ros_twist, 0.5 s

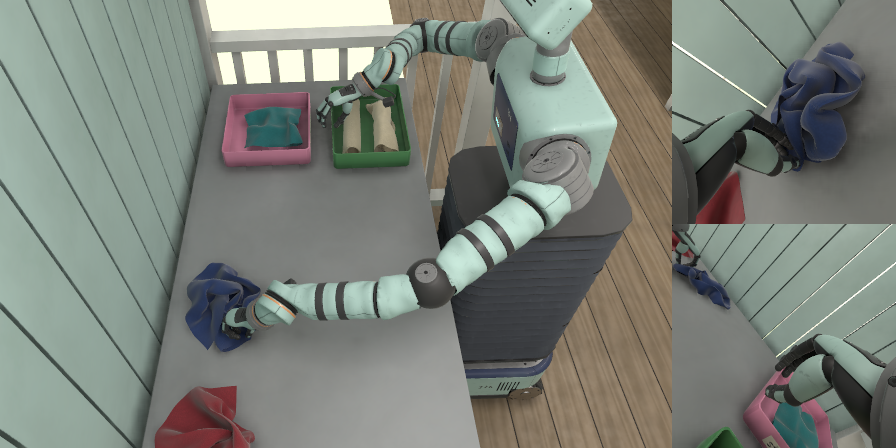R 489 -178 177, 33 9 -94, 91 24 34, 22, tips 13 22 105, 18 56 106, 3 57 106. L 696 339 16, 6 -1 -100, -98 17 -6, 9, tips 13 -29 105, 18 -51 106, 3 -49 105. Base. Camera 483 920 1067, 0 -65 -76, -100 2 -2

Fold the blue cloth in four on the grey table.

right_twist: {linear: {x: 0.000, y: 0.000, z: 0.000}, angular: {x: 0.00, y: 0.00, z: 0.00}}
right_gripper: {position: 0.022}
right_thumb: {thumb_x: 0.000, thumb_y: 0.000, thumb_z: 0.000}
right_index: {index_x: 0.000, index_y: 0.000, index_z: 0.000}
right_middle: {middle_x: 0.000, middle_y: 0.000, middle_z: 0.000}
left_twist: {linear: {x: -0.002, y: -0.003, z: 0.052}, angular: {x: -0.04, y: -0.27, z: 0.04}}
left_gripper: {position: 0.023}
left_thumb: {thumb_x: 0.000, thumb_y: 0.002, thumb_z: -0.001}
left_index: {index_x: 0.000, index_y: -0.001, index_z: -0.001}
left_middle: {middle_x: 0.000, middle_y: -0.007, middle_z: 0.000}
cmd_vel: {linear: {x: 0.000, y: 0.000}, angular: {z: 0.000}}
